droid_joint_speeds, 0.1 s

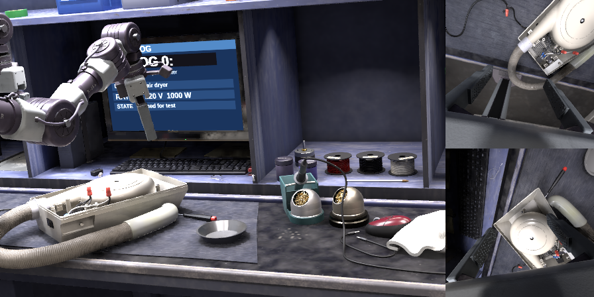R joints 65 9 6 57 -8 -109 54, 723 -323 1137, 23 -6 -97, -82 -55 -16, 104. L joints 133 -14 -134 83 -37 47 -167, 509 -79 1185, 0 0 -100, 0 -100 0, 104. Torso joints 847. Camera -829 -1183 1507, 89 38 -24, 37 -92 -10

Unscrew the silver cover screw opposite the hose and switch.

[0.02, -0.02, 0.06, -0.06, 0.01, -0.03, -0.03, 0.00, 0.00, 0.00, 0.00, 0.00, 0.00, 0.00, 0.00, 0.00, 0.000]
